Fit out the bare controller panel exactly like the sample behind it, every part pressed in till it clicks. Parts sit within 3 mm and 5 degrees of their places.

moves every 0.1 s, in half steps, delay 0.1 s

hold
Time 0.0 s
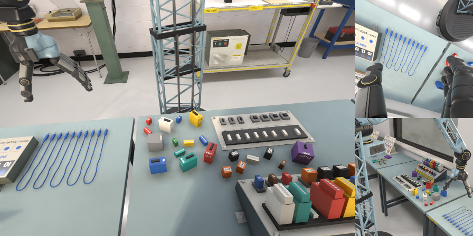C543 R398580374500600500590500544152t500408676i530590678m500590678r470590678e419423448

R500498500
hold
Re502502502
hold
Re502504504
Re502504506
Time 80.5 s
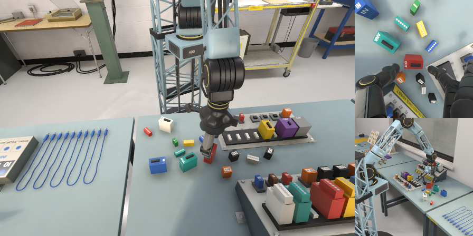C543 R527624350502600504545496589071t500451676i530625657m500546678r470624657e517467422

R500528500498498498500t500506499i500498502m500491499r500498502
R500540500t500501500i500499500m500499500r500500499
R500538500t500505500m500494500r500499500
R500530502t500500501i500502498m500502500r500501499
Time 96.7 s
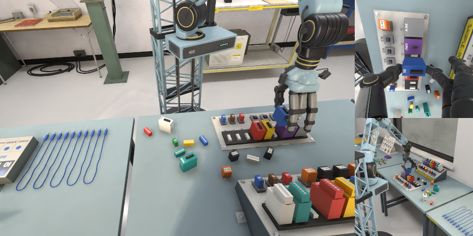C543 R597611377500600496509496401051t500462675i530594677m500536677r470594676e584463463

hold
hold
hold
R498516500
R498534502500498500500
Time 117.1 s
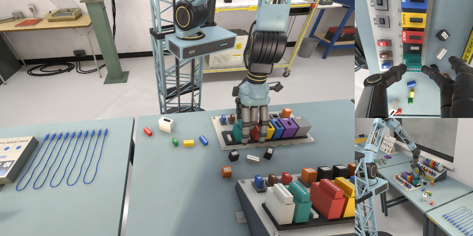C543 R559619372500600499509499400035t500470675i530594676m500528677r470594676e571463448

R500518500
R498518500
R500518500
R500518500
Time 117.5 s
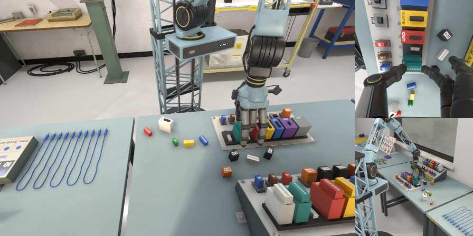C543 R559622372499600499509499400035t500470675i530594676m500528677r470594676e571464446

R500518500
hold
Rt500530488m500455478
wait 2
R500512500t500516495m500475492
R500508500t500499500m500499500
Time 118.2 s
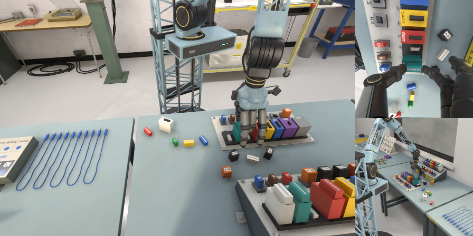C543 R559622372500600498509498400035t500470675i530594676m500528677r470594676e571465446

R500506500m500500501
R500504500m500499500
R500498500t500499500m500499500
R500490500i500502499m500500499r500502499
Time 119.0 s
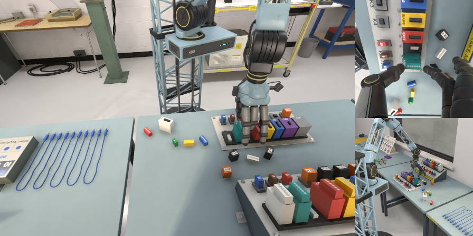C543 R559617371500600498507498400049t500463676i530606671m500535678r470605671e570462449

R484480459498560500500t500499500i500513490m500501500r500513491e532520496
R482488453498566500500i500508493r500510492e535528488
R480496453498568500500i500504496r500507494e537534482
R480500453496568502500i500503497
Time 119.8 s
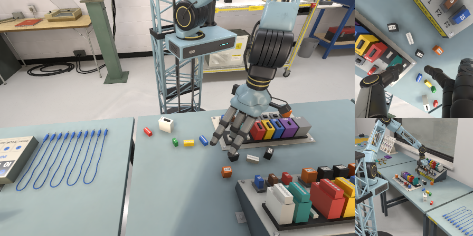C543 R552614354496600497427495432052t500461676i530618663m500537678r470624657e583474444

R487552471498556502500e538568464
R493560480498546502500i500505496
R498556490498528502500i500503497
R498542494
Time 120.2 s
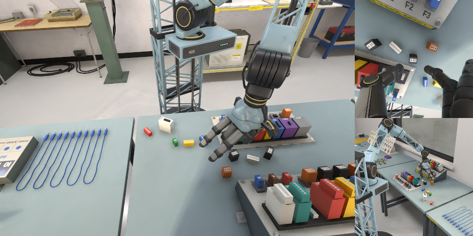C543 R550624348494600498407493463052t500461676i530624658m500537678r470624657e590487437

R496526500498502500500i500501499
R498514502
hold
hold
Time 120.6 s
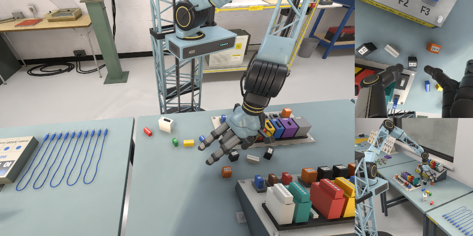C543 R549629348493600498406493465052t500461676i530625657m500537678r470624657e591491434

hold
R502506500t500503500m500497500
R502514500t500505500m500495500
R502524500500502500500
R502526500t500505500m500495500
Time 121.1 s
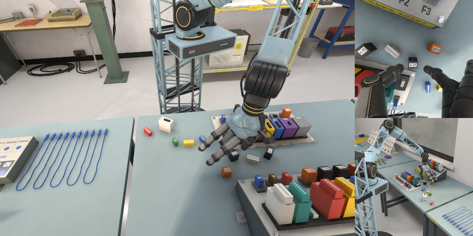C543 R549631348493600498406493465048t500463676i530625657m500534678r470624657e591492434

R502528500t500501500m500499500
R502524500t500508498i500497502m500488497r500498502
R500520500t500501500i500499500m500499500r500501500
R500512500t500503500m500496500r500500501
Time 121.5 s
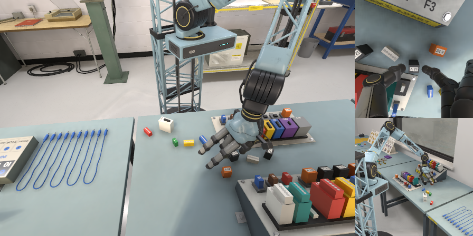C543 R550636348493600498406493466037t500468675i530624658m500529677r470624657e591495431

R498506500t500499501i500502498m500503502r500501500
Ri500501500
hold
Ri500500501m500501500
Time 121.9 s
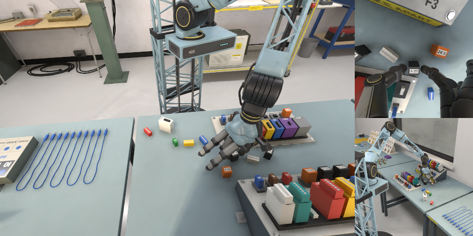C543 R550638348493600498406493466035t500469676i530625657m500528678r470624658e591495431

hold
Rt500504500m500496500
Rt500507500i500501499m500495500
Rt500505500m500495500
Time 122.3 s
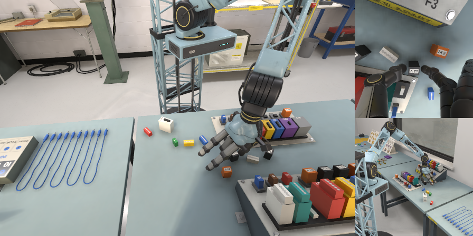C543 R550638348493600498406493466035t500470676i530623659m500528678r470625657e591495431

Rt500505500m500495500
Rt500505500m500495500
Rt500511496i500500499m500483493r500497503
Rt500522490i500497503m500466483r500493506
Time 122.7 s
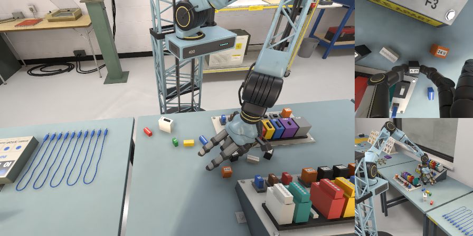C543 R550638348493600498406493466024t500475676i530623659m500523679r470625657e591495431

Rt500528486i500493506m500457476r500493506
R502488500t500527487i500492506m500460478r500492506
R502466502500498500500t500529487i500492506m500457476r500492506
R512448507500484500500i500494504m500456475r500492506e499466530
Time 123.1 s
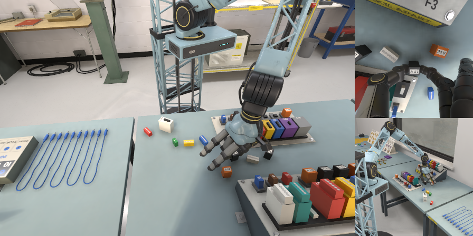C543 R550636348493600498406493466021t500477675i530614666m500521677r470616664e591495431

R531440517500462500500t500529486i500494504m500455475r500492505e498450542
R549444526500442500500i500494504r500492505e492440550
R558446531500430500500i500494504r500492505e484434551
R558454535502426500500m500456475r500492504e480438549
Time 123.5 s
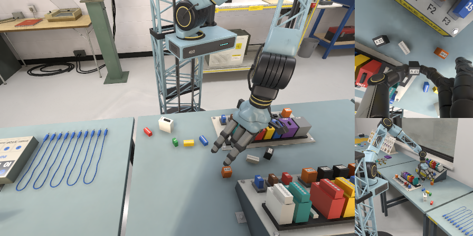C543 R557625351494600495420493441021t500477675i530607671m500521677r470606671e590485438

R558458533502428500500e478442545
R558464535502428500500e476448541
R554466537500428500500r500495502e472450539
R552470540500428500500
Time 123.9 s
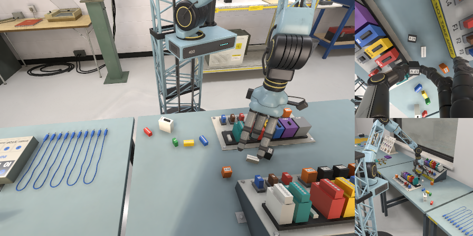C543 R568617358497600493460493409021t500477675i530604673m500521677r470599674e586473448

R550476542502428500500
R550480542502428500500
R546486544502428500500
R542488548502428498500
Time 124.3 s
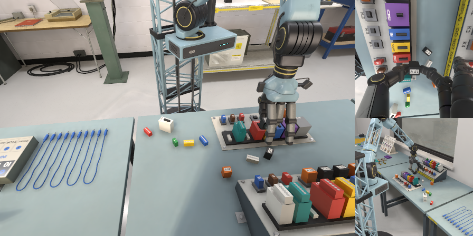C543 R578612367500600493510493401021t500477675i530604673m500521677r470595676e579464455

R540492550502428498500e469470518
R536496550502428500500
R537502554500428500500
R533508554500428500500
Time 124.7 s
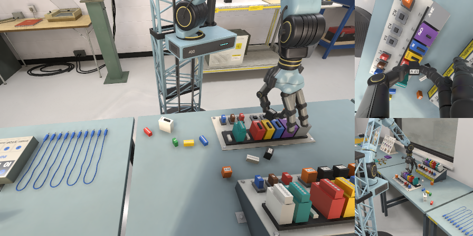C543 R587611377503600494557493418021t500477675i530604673m500521677r470595676e573458459

R531510557502428498500
R529516559502428500500
R529522561502428500500
R525532561500430500500
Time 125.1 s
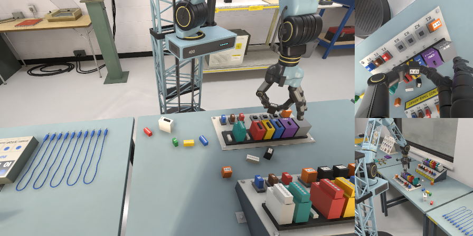C543 R593614389506600497590494457021t500477675i530604673m500521677r470595676e567454459

R523540557502434498500
R518544547502442498500e499512478
R514544535502456498500e507516478
R509540524500470500500e509516478
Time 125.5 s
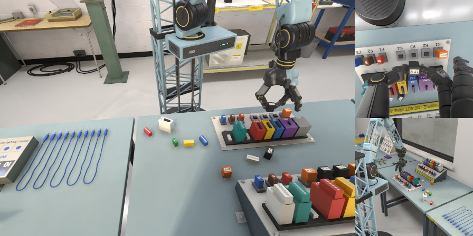C543 R597622399507600500600493500021t500477675i530604673m500521677r470595676e565455456

R504534510500486500500
R500524502
R500514500
R500508500
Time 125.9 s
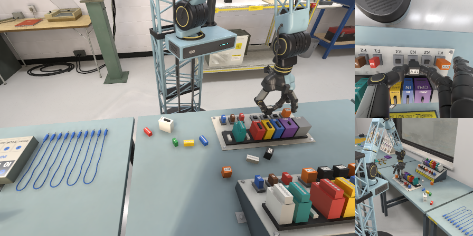C543 R598628402507600501599493509021t500477675i530604673m500521677r470595676e567458452

hold
R500504500
R500502500500498500500
hold
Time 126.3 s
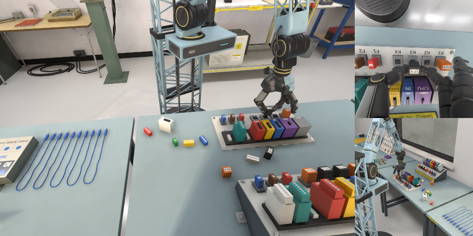C543 R598629402507600501599493509021t500477675i530604673m500521677r470595676e567459451

R500502500
hold
hold
hold
R498502502498500498500
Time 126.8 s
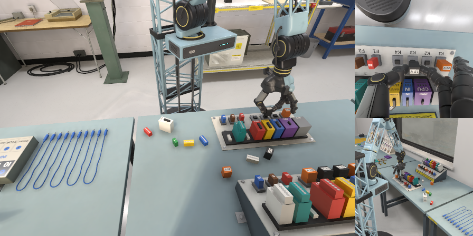C543 R598630402507600501599493510021t500477675i530604673m500521677r470595676e567459451

R496504502
R496504502498500498500
R498506502
R498508502
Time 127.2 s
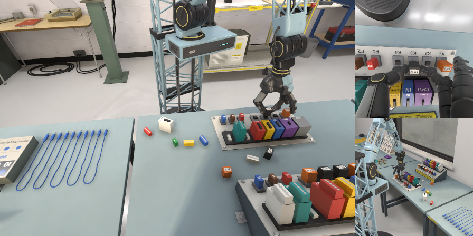C543 R598630402508600500599492510021t500477675i530604673m500521677r470595676e567459450

R498512502
R500514500
R500516500
R500518502
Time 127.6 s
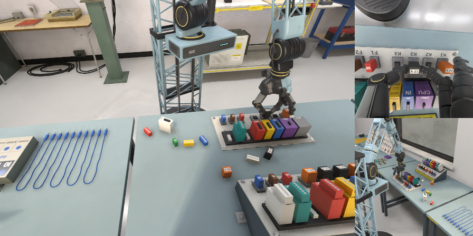C543 R598633402508600500599492510021t500478675i530604673m500522677r470595676e567460449

R500520502m500454474
R500518502500500500500
hold
hold
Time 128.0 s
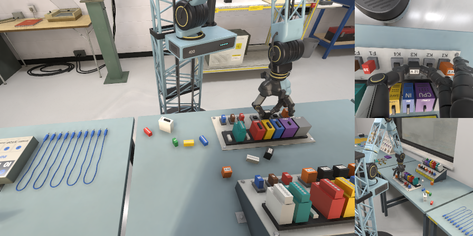C543 R598634402508600499599492510020t500478675i530604673m500522677r470595676e567462447

R500510502500500500500
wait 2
R500506502t500515494m500474489
R500504502t500501500m500499500
Rt500499500m500500501
R500500502m500501500
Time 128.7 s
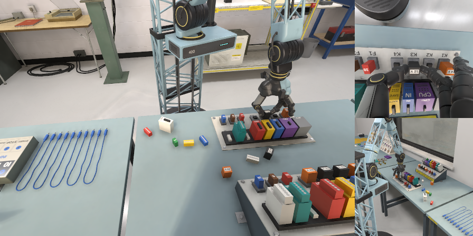C543 R598634402508600499599492510023t500476675i530604673m500523678r470595676e567461447

R500498502
R500490502t500499500m500500499
R500474500t500496500i500501499m500504500r500502499
R498456494498502500500t500493500i500511493m500506500r500515492
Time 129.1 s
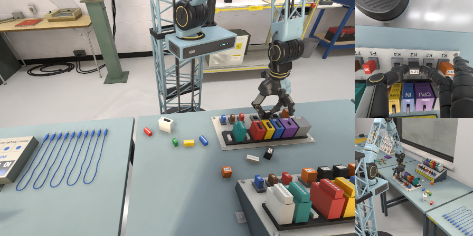C543 R598633402508600499599492510027t500475675i530604673m500525678r470595676e567461448

R490442468494512500500i500512492m500505500r500517491
R481436439490524500500t500497501i500511492m500502500r500516490
R476440409486536501500r500515489
R471450393482540503500i500505496r500513490e521498525
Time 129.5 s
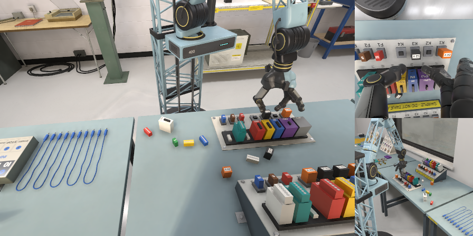C543 R595622394508599494600492499038t500469675i530615666m500530678r470613666e564456454

R470466383480544505500i500505496e541514514
R468480381480544505500i500505496e554528501
R468500383480544507500i500505496
R471516389480540509500i500505496r500501499
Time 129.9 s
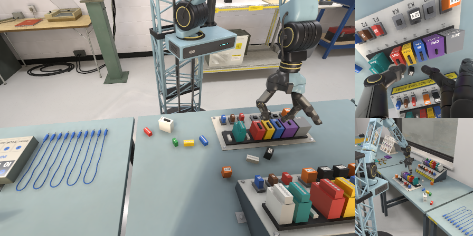C543 R589615371502598480595492470037t500469676i530619662m500530678r470624658e570457457

R478530411484534509500i500505495
R483538433488526507500
R488540457490518504500
R493542470492512502500
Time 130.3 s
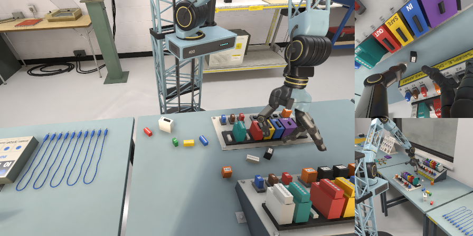C543 R584621354492596473587493450037t500469676i530624657m500530678r470624657e583469452

R495538484494506502500
R498534492
R500524498
R500512500
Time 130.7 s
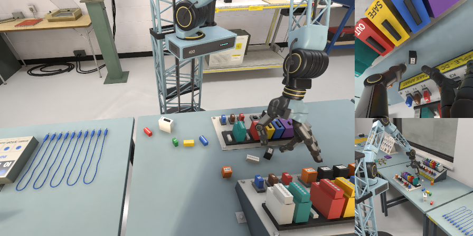C543 R584628351489595470585493447037t500469676i530625657m500530678r470624657e588475448

hold
R500502502
hold
hold
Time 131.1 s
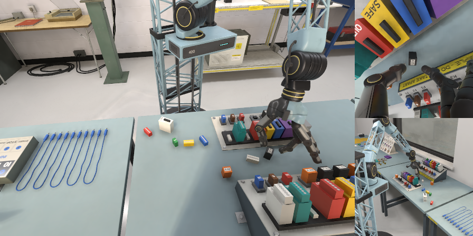C543 R584629351489595470585493447037t500469676i530625657m500530678r470624657e588476447

hold
R498512500t500502500m500497500
R498526502t500506498i500498502m500492498r500498502
R498538502t500501500i500500501m500499500r500501500
R500538502t500503499m500496499r500500501
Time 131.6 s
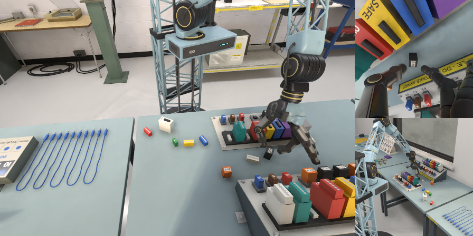C543 R583632351489595470585493447032t500471676i530624657m500526678r470624657e589478446

R500526500t500499501m500502501r500500499
R500514500i500500499
Ri500502498
R500502500i500504497
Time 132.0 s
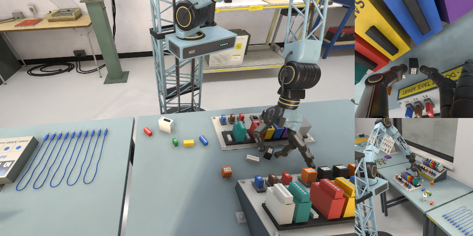C543 R583637351489595470585493447031t500471676i530622659m500526678r470623657e590481443

Rr500500501
Ri500502498
Rr500500501
Rt500504500m500497500
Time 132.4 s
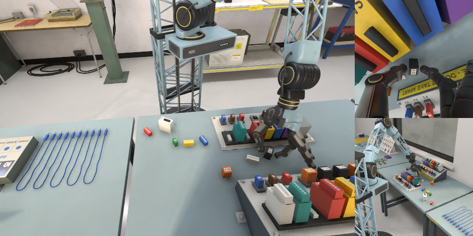C543 R584638351489595470585493447032t500471676i530625657m500526678r470625657e590481443

Rt500506500m500493500
Rm500495500
Rt500505500m500495500
Rt500506500m500495500
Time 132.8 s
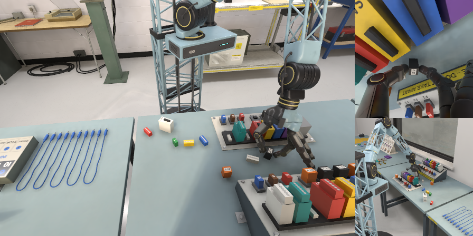C543 R584638351489595470585493447023t500475676i530625657m500522678r470623658e590481443

Rt500511496i500497503m500483494r500499500
Rt500522490i500493506m500466483r500496503
Rt500528485i500493506m500458475r500493505
R498488500t500525487i500492506m500461478r500494505
R498466500t500526488i500492506m500460478r500496503
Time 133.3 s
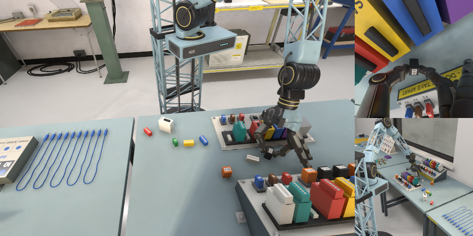C543 R584638351489595470585493447017t500479675i530619662m500519678r470615665e590481443

R500438508500492500500t500527487i500492506m500457476r500498501
R501414522500476500500t500529486i500492505m500455474r500498501
R500410538500458500500i500492505e426412544
R499424554500444500500i500493504
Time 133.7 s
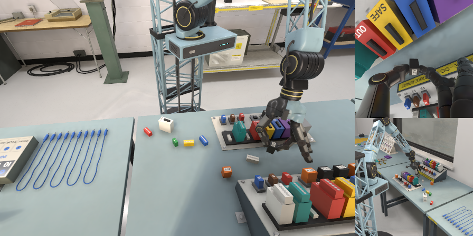C543 R584627353491595469588493453017t500479675i530610669m500519678r470606672e585473448

R499448562502436500500t500528487i500492504r500504498
R503466560502436500500
R503476556502440500500i500494503m500456475
R508486552502446500500i500494502r500501499
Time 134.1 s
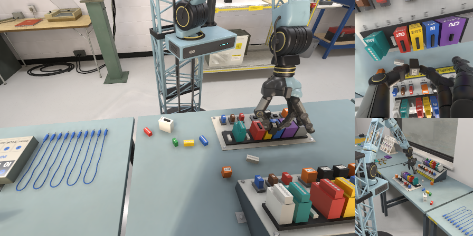C543 R584615364504595468600493493017t500479675i530600674m500519678r470606671e564457453

R508492548502450500500r500499501
R510496544502452498500i500498501r500497501
R512498543502452498500e429488481
R514500541502452498500
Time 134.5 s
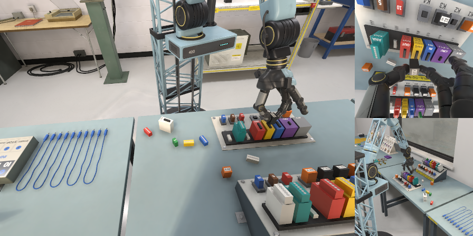C543 R586613374515595472595494529017t500479675i530594676m500519678r470606671e548451451

R518502541502452498500r500495503
R520506541502448498500r500493504
R524508541502444498500
R530512545502440500500
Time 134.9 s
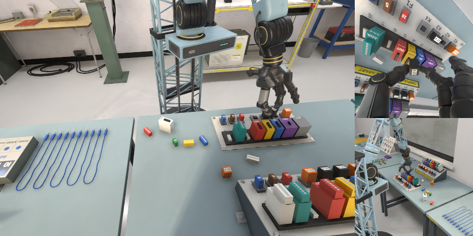C543 R589613383524595479580493560017t500479675i530595676m500519678r470600674e536450448

R538516546502434500500
R544520548502430498500
R548526546502428498500
R550532544502430498500e481544437
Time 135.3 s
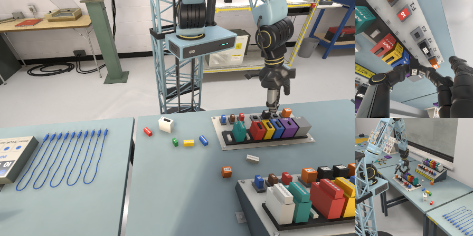C543 R596616392530595491546494589017t500479675i530595676m500519678r470597676e527454439

R552536540502432500500
R546536534502442500500
R533534522502458498500
R521530515502474498500
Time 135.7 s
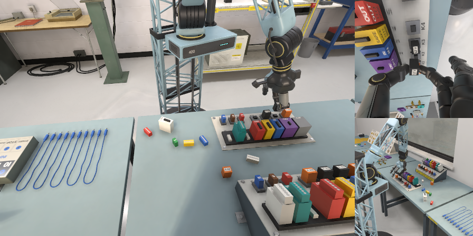C543 R606622401530595506501493600017t500479675i530595676m500519678r470597676e526462428

R510526508500486498500
R504520504500494500500
R500512502
R498506500
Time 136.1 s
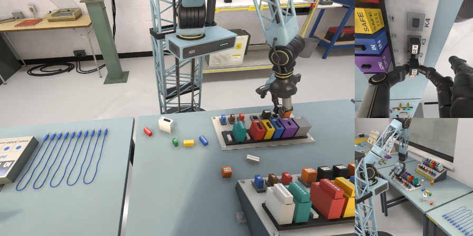C543 R609628403530595511488493599017t500479675i530595676m500519678r470597676e527468422

R500506500
R500506500
hold
hold
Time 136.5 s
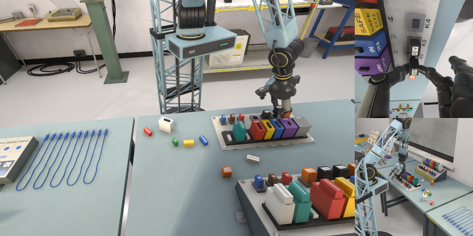C543 R609629403530595511488493599017t500479675i530595676m500519678r470597676e528469421

hold
R500506500500502500500
R498512498498504498500
R498516498
R498514500
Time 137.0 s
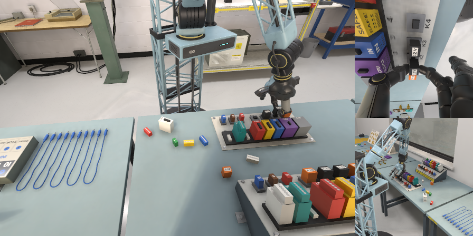C543 R609631403530595510489493599017t500479675i530595676m500519678r470597676e528469420

R500514500
R500516500
R500520500
R500524500
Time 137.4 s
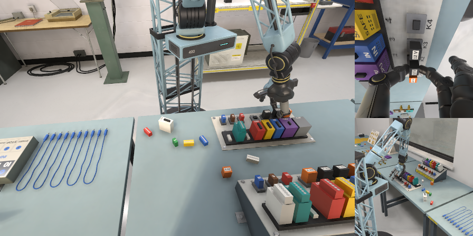C543 R609633403531595509489494599017t500479675i530595676m500519677r470597676e529471419

hold
R498514500t500529486
Rt500530485m500454473
hold
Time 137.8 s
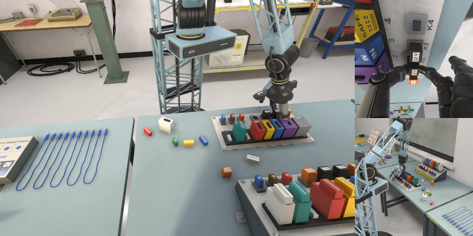C543 R609634402531595509490494599016t500480675i530595676m500519677r470597676e529472418

hold
R500510500t500516494m500474490
R500508500t500500501m500499500
R500506500t500499500m500499500
R500504502m500499500
R500500502t500499499m500499499
R498492500
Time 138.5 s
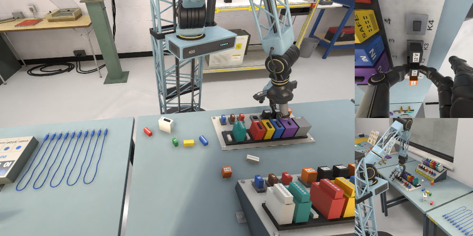C543 R609635402531595509490494599021t500477675i530595676m500522678r470597676e529472418

R498476500t500496500i500502499m500504500r500502499
R490458500500504502500t500490500i500515492m500509500r500514492
R458452498500522504500t500487501i500517491m500513500r500520487
R420460492500540506500t500487500i500516490m500512500r500519487
